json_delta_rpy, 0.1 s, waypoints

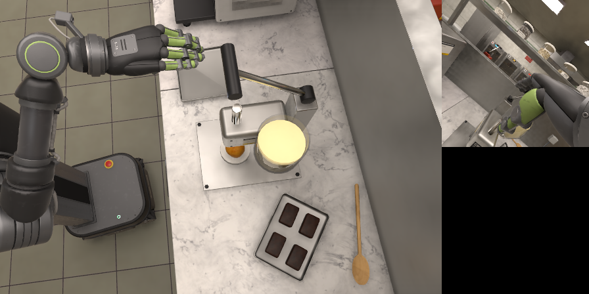R 572 -73 505, 49 2 -87, 87 -7 49, 83, tips 16 -2 113, 25 99 110, 6 102 114, -12 102 110, -29 97 91. Camera 580 -419 1012, 5 29 -96, 96 -28 -3

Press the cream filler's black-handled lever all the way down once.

{"arm": {"position": {"x": 0.0, "y": 0.1, "z": 0.5}, "grip": 0.76, "thumb": {"thumb_x": 53.9, "thumb_y": 50.9, "thumb_z": -14.5}, "index": {"index_x": 2.0, "index_y": 24.5, "index_z": -14.2}, "middle": {"middle_x": -1.0, "middle_y": 21.5, "middle_z": -9.0}, "ring": {"ring_x": -3.0, "ring_y": 15.0, "ring_z": -8.0}, "little": {"little_x": -3.0, "little_y": 5.0, "little_z": -3.0}}}
